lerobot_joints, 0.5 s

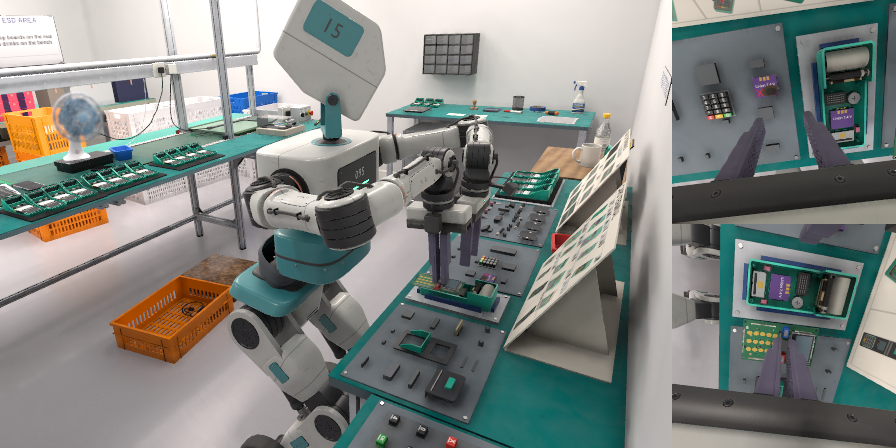R joints 103 30 -87 114 99 -93 -5, 394 -86 847, 9 0 -100, 100 -1 9, 8. L joints 101 30 -91 107 101 -91 76, 410 91 823, 0 0 -100, -2 -100 0, 56. Torso joints 193. Base. Camera 659 -983 1361, -47 79 -39, 87 50 -3
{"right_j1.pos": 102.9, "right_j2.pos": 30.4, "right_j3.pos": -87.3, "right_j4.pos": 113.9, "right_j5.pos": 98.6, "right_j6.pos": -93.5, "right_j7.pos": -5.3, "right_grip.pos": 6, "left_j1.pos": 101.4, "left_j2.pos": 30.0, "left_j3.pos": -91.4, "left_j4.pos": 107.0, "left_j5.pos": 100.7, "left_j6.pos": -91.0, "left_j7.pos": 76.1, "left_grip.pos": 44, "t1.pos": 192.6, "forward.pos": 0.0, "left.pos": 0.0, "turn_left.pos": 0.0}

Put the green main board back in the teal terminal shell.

{"right_j1.pos": 100.3, "right_j2.pos": 16.3, "right_j3.pos": -89.6, "right_j4.pos": 105.8, "right_j5.pos": 95.1, "right_j6.pos": -90.3, "right_j7.pos": 0.4, "right_grip.pos": 4, "left_j1.pos": 99.8, "left_j2.pos": 45.3, "left_j3.pos": -92.7, "left_j4.pos": 107.2, "left_j5.pos": 97.8, "left_j6.pos": -92.2, "left_j7.pos": 61.0, "left_grip.pos": 44, "t1.pos": 193.5, "forward.pos": -0.1, "left.pos": -0.1, "turn_left.pos": 0.0}
